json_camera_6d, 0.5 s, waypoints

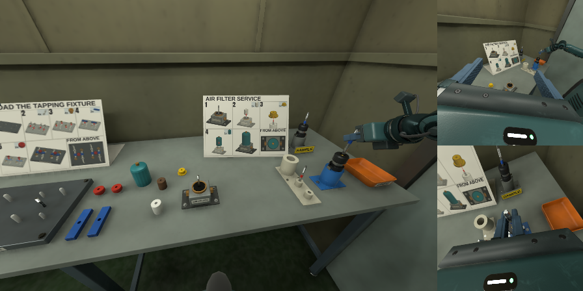R 440 -25 485, -3 9 100, 100 -1 3, 9. L -278 -35 168, 67 -34 66, 73 47 -51, 110. Base. Head 0 33. Camera 446, 0 -84 -54
{"right": {"position": [0.440, -0.025, 0.485], "rotation": [-0.011, -0.996, 0.091, 1.000, -0.009, 0.026], "gripper": 0.009}, "left": {"position": [-0.278, -0.035, 0.168], "rotation": [0.133, -0.817, -0.561, 0.727, 0.465, -0.505], "gripper": 0.110}, "base": [0.000, 0.000, 0.000], "head": [0.002, 0.575]}

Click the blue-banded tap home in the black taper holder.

{"right": {"position": [0.439, -0.016, 0.492], "rotation": [-0.013, -0.996, 0.092, 1.000, -0.011, 0.029], "gripper": 0.000}, "left": {"position": [-0.278, -0.035, 0.168], "rotation": [0.133, -0.817, -0.561, 0.727, 0.465, -0.505], "gripper": 0.110}, "base": [0.000, 0.000, 0.000], "head": [0.002, 0.574]}
